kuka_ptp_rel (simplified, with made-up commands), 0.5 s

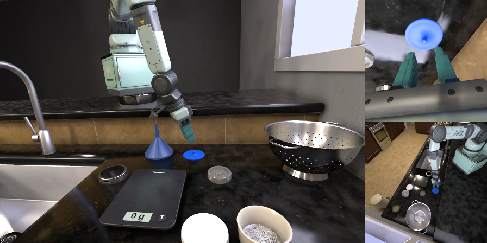R joints 17 77 14 107 -49 -9 -35, 410 16 78, 11 32 -94, -94 34 0, 34. Camera 909 -370 315, -78 56 -27, 60 80 -6

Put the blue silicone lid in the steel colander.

PTP_REL {A1 -1.96, A2 7.16, A3 -0.12, A4 -7.55, A5 0.22, A6 0.18, A7 0.05}
